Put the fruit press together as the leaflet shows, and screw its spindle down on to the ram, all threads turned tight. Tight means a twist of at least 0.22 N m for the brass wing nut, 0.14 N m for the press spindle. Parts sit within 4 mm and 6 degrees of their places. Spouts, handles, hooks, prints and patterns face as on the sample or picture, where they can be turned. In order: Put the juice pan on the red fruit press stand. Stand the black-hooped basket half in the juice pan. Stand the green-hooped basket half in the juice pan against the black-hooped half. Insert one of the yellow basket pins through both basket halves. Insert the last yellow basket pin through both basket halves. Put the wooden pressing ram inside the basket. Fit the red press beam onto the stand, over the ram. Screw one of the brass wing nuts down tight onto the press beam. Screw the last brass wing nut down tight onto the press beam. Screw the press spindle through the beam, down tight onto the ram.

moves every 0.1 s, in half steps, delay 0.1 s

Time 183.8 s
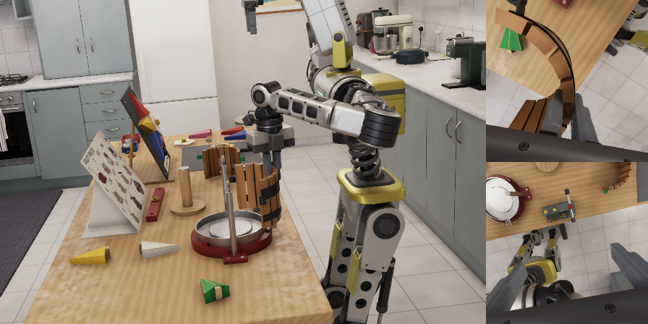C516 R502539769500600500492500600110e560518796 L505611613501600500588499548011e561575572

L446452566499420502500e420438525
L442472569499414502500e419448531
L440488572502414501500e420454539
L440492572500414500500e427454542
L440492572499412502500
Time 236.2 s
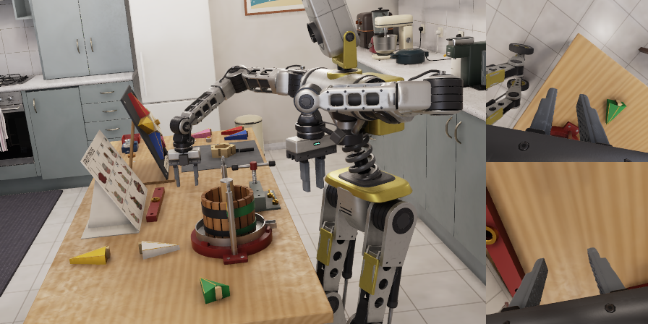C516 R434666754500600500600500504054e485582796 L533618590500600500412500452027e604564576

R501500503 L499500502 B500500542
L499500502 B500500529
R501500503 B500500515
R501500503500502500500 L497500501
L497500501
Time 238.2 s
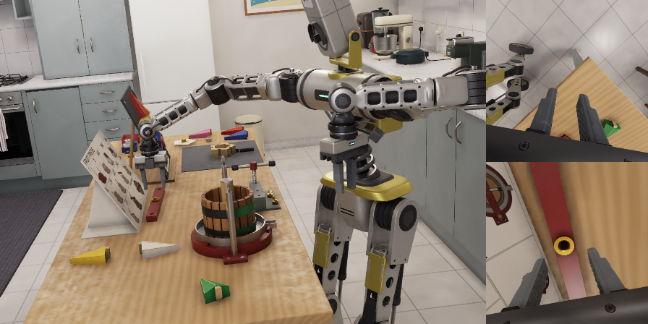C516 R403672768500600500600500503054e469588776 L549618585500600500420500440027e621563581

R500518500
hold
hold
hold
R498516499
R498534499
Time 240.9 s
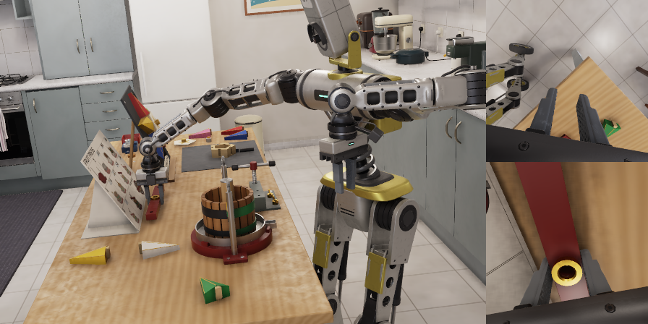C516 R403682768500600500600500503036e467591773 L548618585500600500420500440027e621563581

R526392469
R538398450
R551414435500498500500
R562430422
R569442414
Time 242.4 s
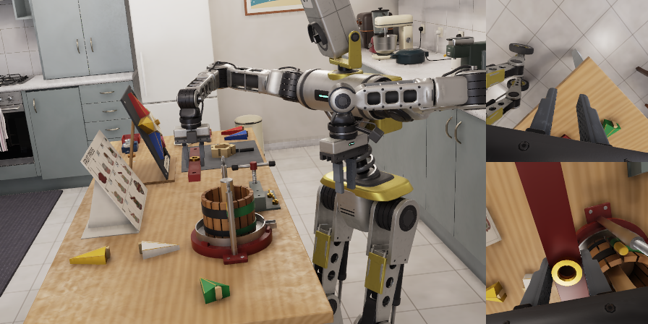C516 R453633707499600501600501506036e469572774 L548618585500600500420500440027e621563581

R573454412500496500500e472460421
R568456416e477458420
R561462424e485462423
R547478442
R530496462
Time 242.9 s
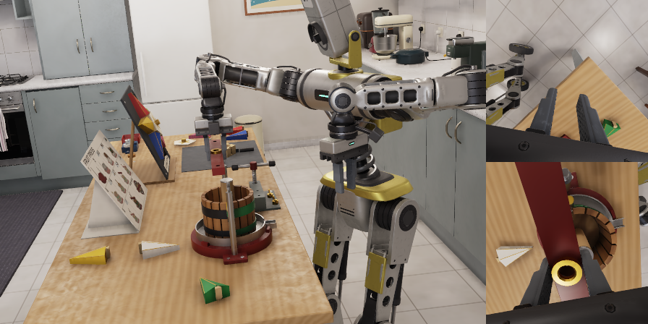C516 R471622684499600501600501508036e463562754 L549618584500600500420500440027e621563581

R515514481
R506524494
R500516500
hold
R500496500
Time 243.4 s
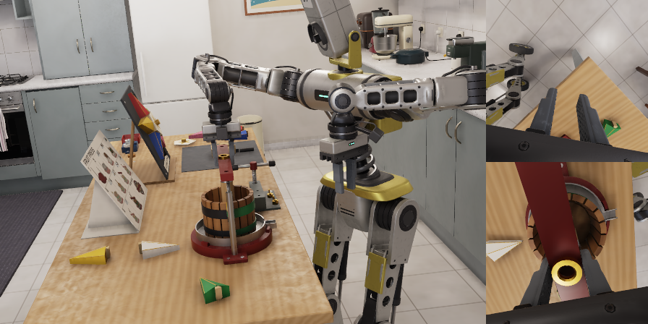C516 R474626681500600501600500508036e462564751 L548618585500600500420500440027e621563581

hold
R500498500
R502504501500498500500
R504512502498498499500
R504514502
R502510501
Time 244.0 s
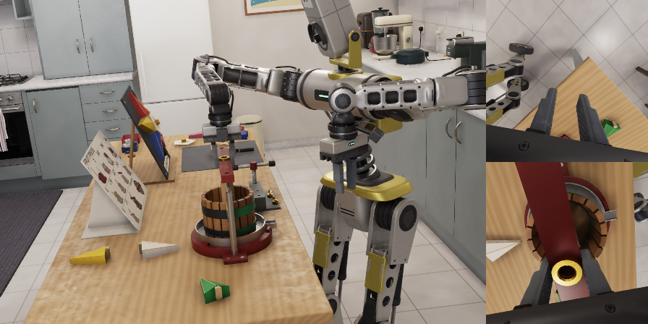C516 R474628681500600500600500509036e462565751 L549618585500600500420500440027e621563581

hold
hold
hold
R500510500
R500524500
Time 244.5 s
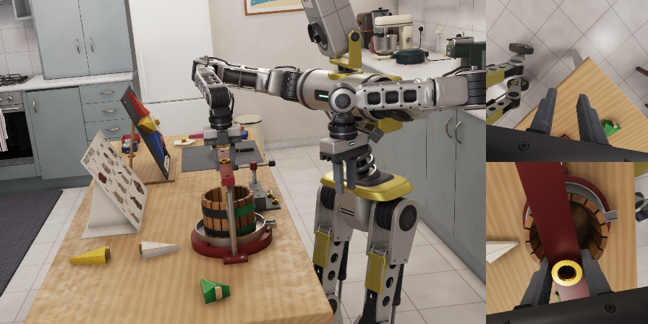C516 R474630681500600500600500508036e461566751 L549618585500600500420500440027e621563581

R500528500
R502524501
R502512501
hold
hold
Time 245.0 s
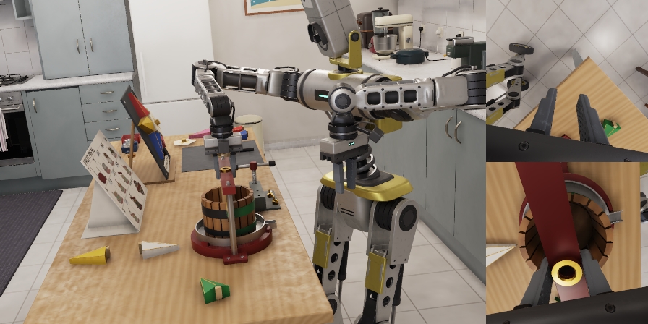C516 R474636681500600500600500509036e461568751 L549618585500600500420500440027e621563581

R500502500500500500516
hold
hold
hold
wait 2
R500484500
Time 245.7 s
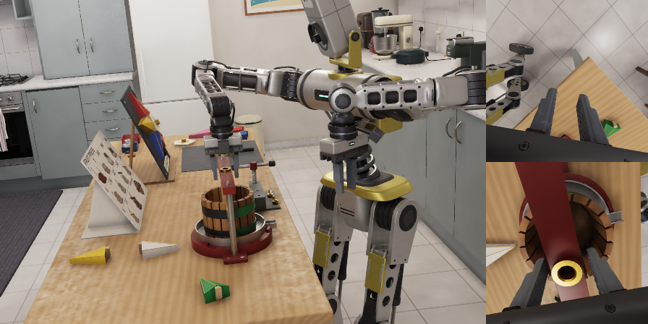C516 R474637681500600500600500509052e461569751 L549618585500600500420500440027e621563581

R500468500e504480505
R497452505
R492444514
R477454535
R460468558
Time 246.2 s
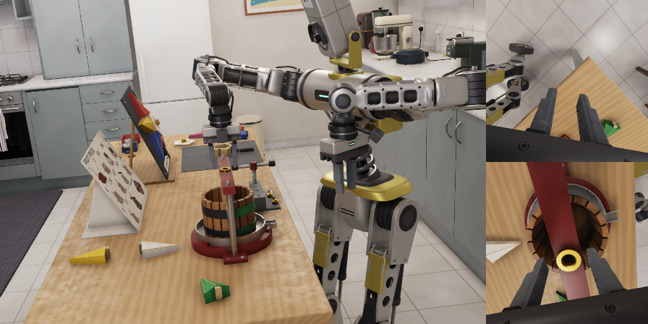C516 R473626683500600500600500509052e463564756 L549618585500600500420500440027e621563581

R449476577
R445476584
R449480577
R457484563
R469488545
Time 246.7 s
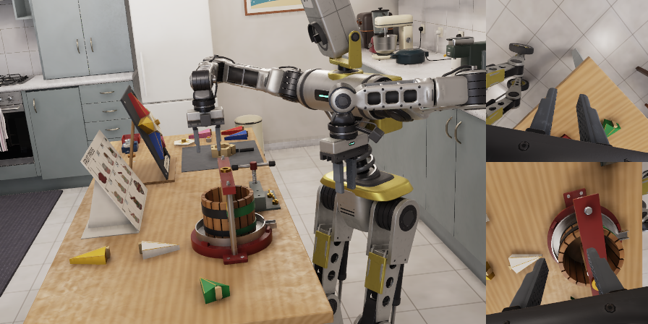C516 R460619704500600499600500509052e470570776 L549618585500600500420500440027e621563581

R480492528e512500520
R491498513
R498500504
hold
hold
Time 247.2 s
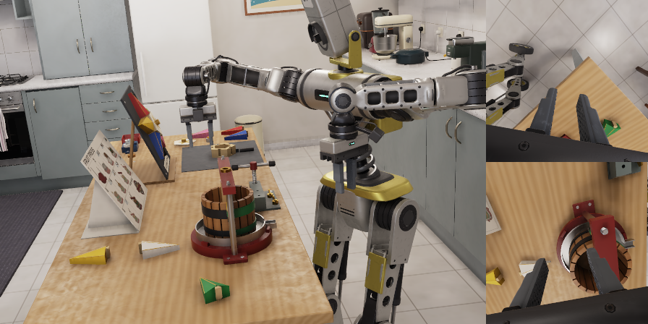C516 R456618709500600500600500509052e472570779 L549618585500600500420500440027e621563581

B500500498
B498500492
B496500483
B494500474
R501500503 B493500465
L497500501 B491500458
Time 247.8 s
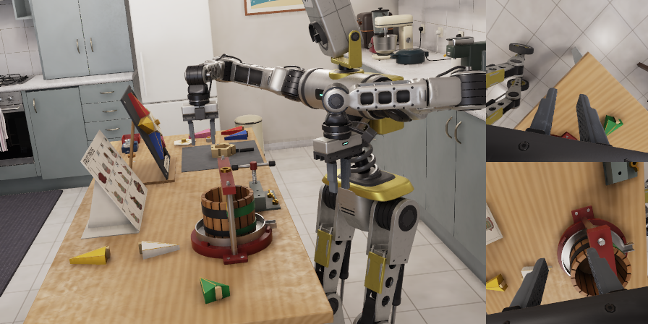C516 R458618718500600500600500502052e480570789 L543618588500600500416500445027e613563579

R499500502 B489501451
B487501444
B486501437
B485501432
R501500503 B485501428
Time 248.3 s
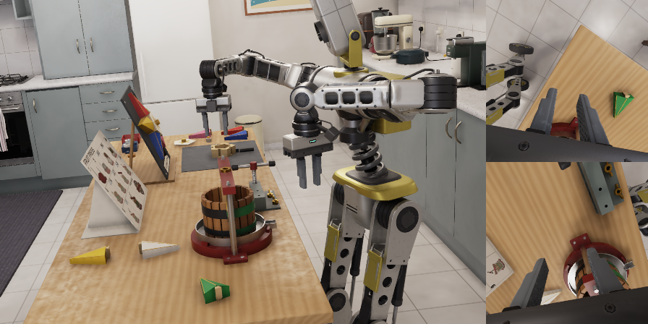C516 R470618746500600500598500481052e508570812 L525618601500600500407500465027e590563578

B484501425
B483501422
B483501421
B483501421
L499500502 B483501421
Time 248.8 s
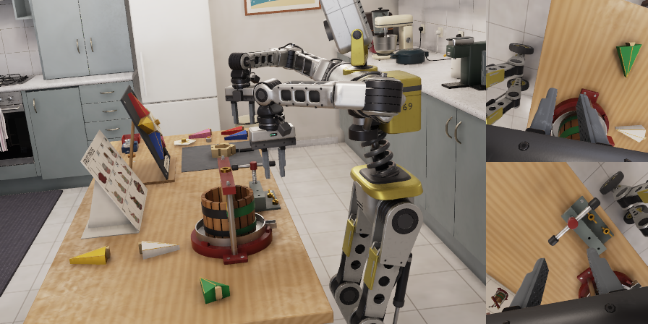C516 R496618780500600500588500453052e552570832 L506618625500600500400500494027e561563584

B483502422
B483502425
B484501429
B486500433
B487501438
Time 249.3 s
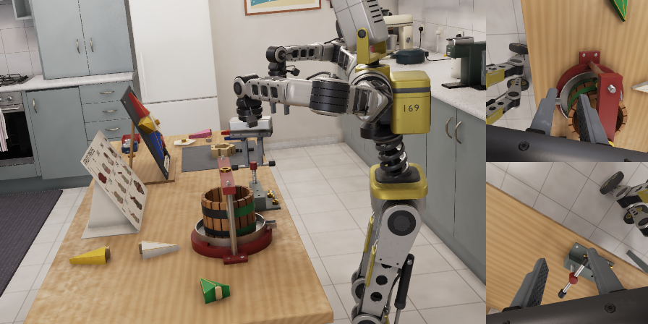C516 R527618802500600500573500431052e590570837 L495618650500600500402500520027e540563594

R498500499 L499500497 B488501444
B489501451
B491500458
B493500466
B495500475
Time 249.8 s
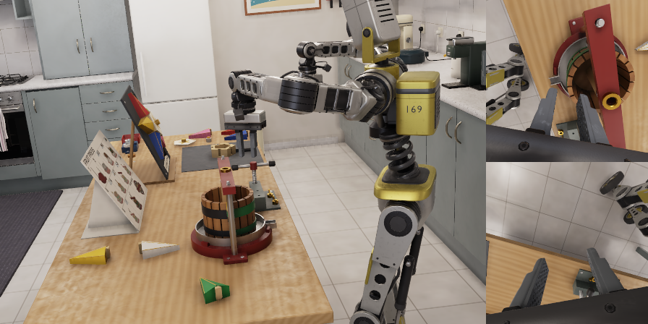C516 R556618814500600500556500417052e627570834 L492618673500600500409500541027e523563609

R498500499 B496500484
R496500498 L499500497 B498500492
L501500498
hold
hold
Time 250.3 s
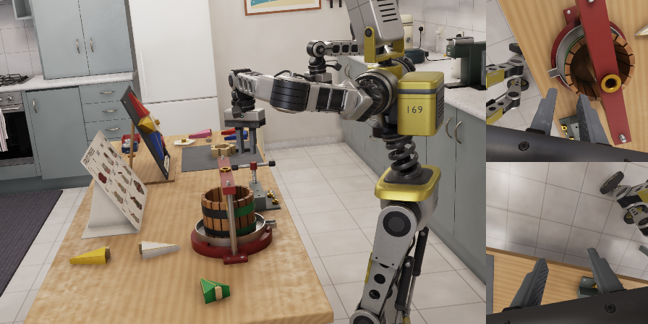C516 R561618816500600500552500415052e631570833 L492618677500600500411500545027e521563611

hold
L503506511500510500500
L506516522500522500500
L510528537500536500500
L514536551500550500500
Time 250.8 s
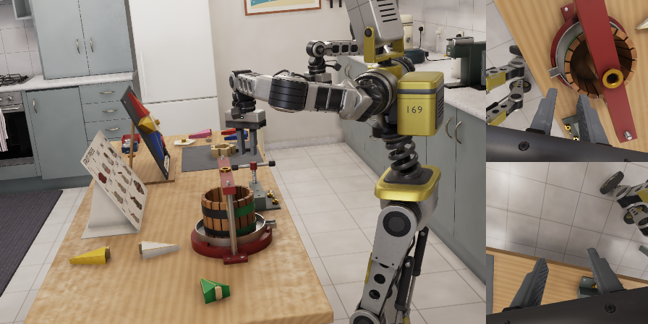C516 R561618816500600500552500415052e631570833 L493619679500600500415500552027e519563612

L518546564500566500500
L522554573500576500500e459488567
L522556578500580500500
L523556579500580500500
L523558580503580499500
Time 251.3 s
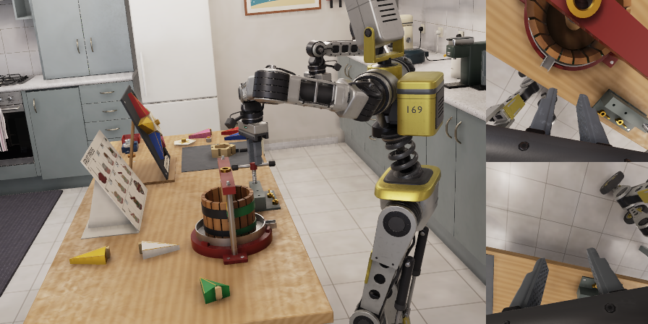C516 R561618816500600500552500415052e631570833 L498632697500600499462501593027e509560629

L523558580503580499500
L521558579502580501500
L521556579502582501500e478524591
L521556579500582500500e485526592
L522558578500580500500e491536593
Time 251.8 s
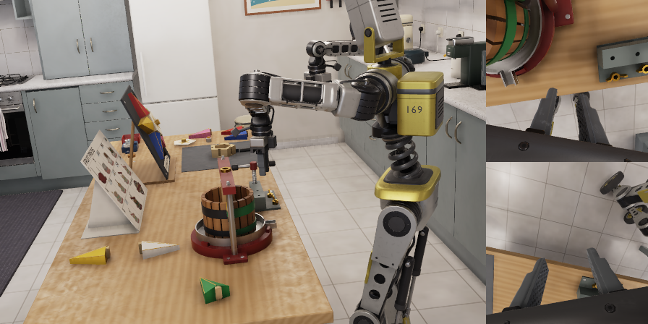C516 R561618816500600500552500415052e631570833 L504649719500600500539500592027e500566653

L523558579500580500500e497542589
L522556578502580501500e504542582
L518552571503574499500e509540575
L515550560501562498497
L510558540502540501500
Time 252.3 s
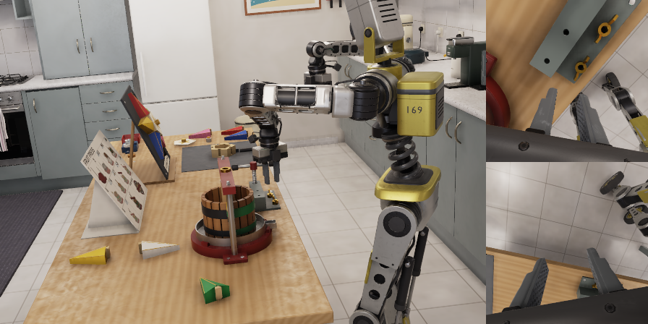C516 R561618816500600500552500415052e631570833 L511666742500600500594500535027e501580681

L506566519502520501500
L502556505500508500500
L500538500
L500518500
hold
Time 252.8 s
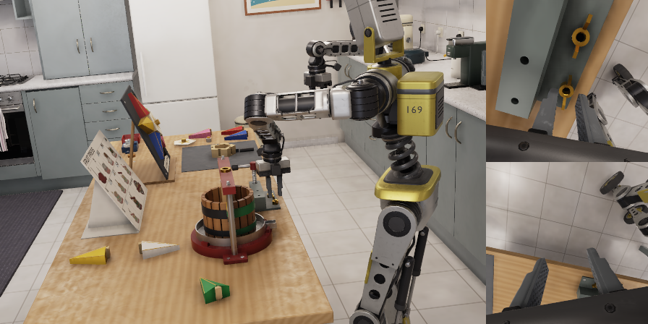C516 R561618816500600500552500415052e631570833 L512680747500600499598500521024e503588685

hold
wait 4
L499500497
hold
L500500500
hold
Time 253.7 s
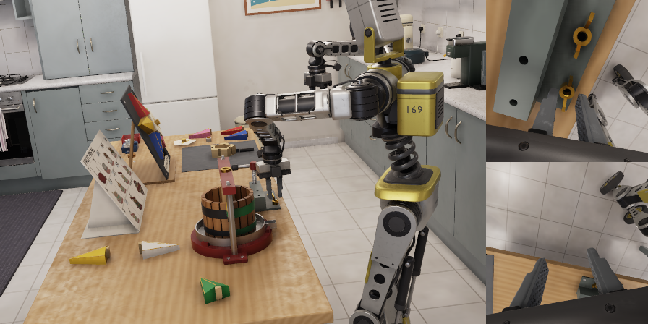C516 R561618816500600500552500415052e631570833 L512680746500600500598500521024e503588685

L499504502
L499512502502500501500
L499518502
L500520500
L500520500
L500518500
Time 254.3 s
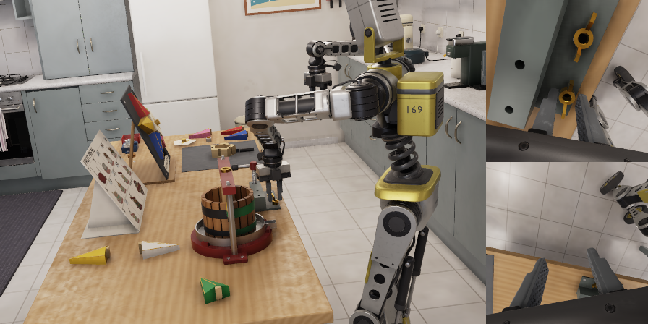C516 R561618816500600500552500415052e631570833 L512684747500600500598500521024e503591686

L500514500
hold
L500502500500500500476
hold
hold
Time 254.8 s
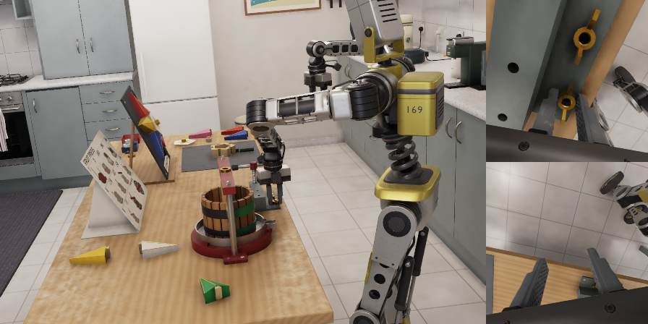C516 R561618816500600500552500415052e631570833 L512686747500600500598500521019e504592686

hold
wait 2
L500482500
L498458499
L497426494
L495404484500498500500
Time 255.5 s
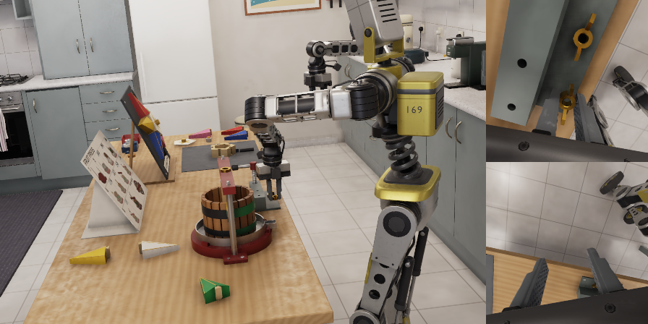C516 R561618816500600500552500415052e631570833 L511677746500600501598500521019e502586684

L488394464
L480396444e488430430
L474410422498498499500e493436412
L467426405e499448393
L464440394498496499500
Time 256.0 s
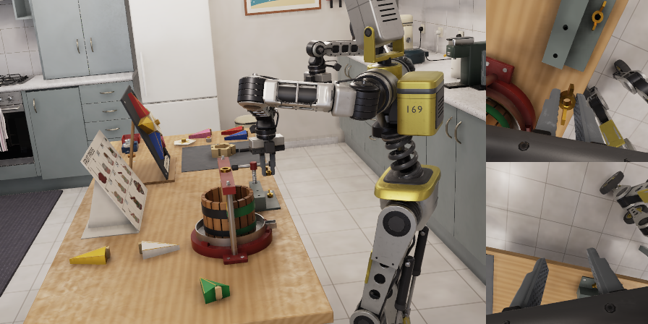C516 R561618816500600500552500415052e631570833 L505651729499600501597501523019e500569662

L461448390
L461452388498498499500
L461452388498496499500
L461454388
L461454388498498499500e552502396
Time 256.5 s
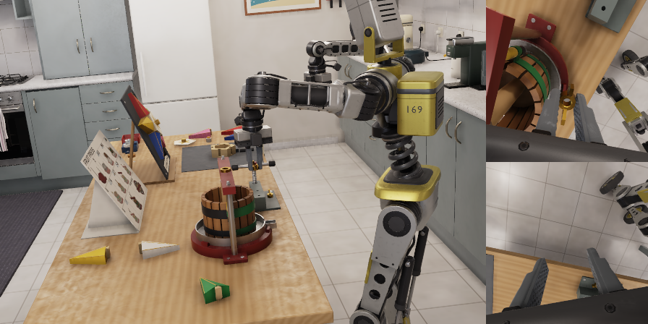C516 R561618816500600500552500415052e631570833 L494636698499600501596500526019e508566629

L461452388498498499500e556508405
L461450388498496499500e556516417
L459452387
L458454389498498499500
L460454392500496500500
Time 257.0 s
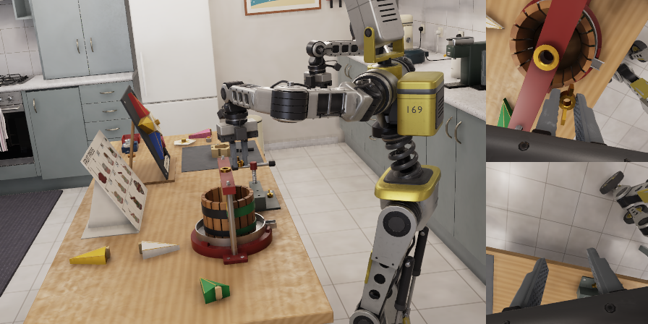C516 R561618816500600500552500415052e631570833 L484623668500600501596500529019e523571607

L465458401
L473474424497498501500
L480492448
L488514471
L495528488
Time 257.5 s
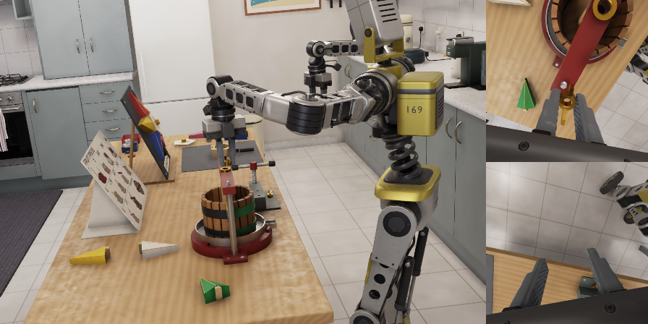C516 R561618816500600500552500415052e631570833 L477618650500600501595500530019e529575601

L498522499
hold
hold
hold
L498512499
L498524499
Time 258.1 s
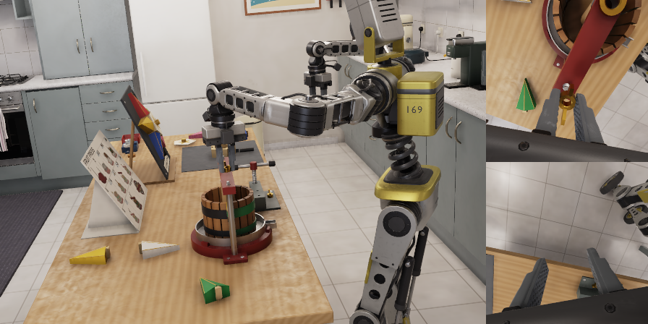C516 R561618816500600500552500415052e631570833 L477621650499600500595500530019e529576601

L498528499
L498528499
L500524500
L500516500
L500510500
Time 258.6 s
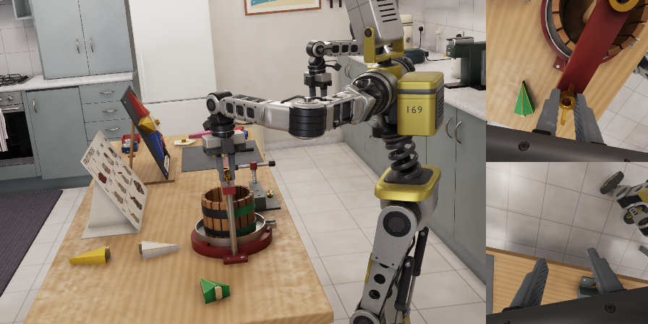C516 R561618816500600500552500415052e631570833 L477628649500600500595500530019e530577600

L500510500501506498500
L499510502501534498500
L499504502500566500500
L497504501500580500500
L497504501500582500500
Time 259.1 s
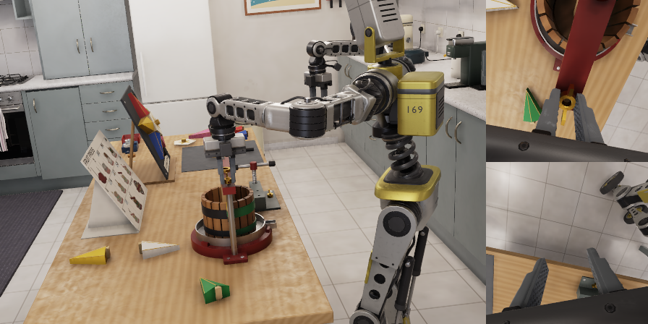C516 R561618816500600500552500415052e631570833 L477629649500600500600500505019e530578600

L497504501500584500500e502496501
L497504501500584500500
L497504501500582500500
L497504501500578500500
L497504501500550500500
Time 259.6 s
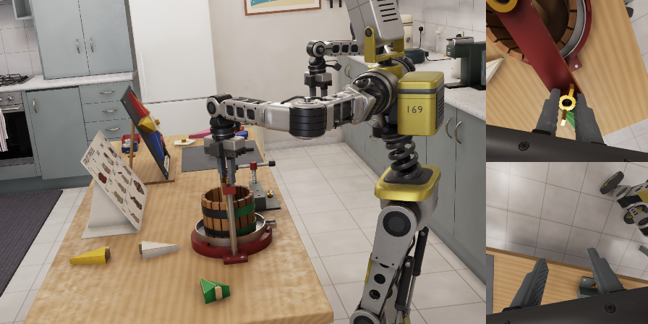C516 R561618816500600500552500415052e631570833 L477629649500600500570500428019e529577600

hold
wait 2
L496502503500500500531
L495500504500500500539
L494500506
L487500507
